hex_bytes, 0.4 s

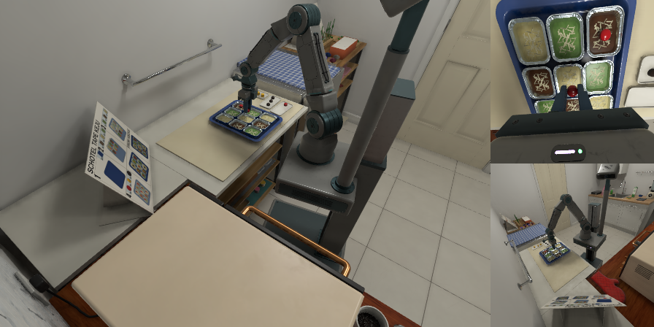R 38 784 1236, 0 100 1, 58 -1 81, 20. Base. Camera 872, 2 69 73, 100 -3 0

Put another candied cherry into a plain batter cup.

8087F5800800800800D91800800800
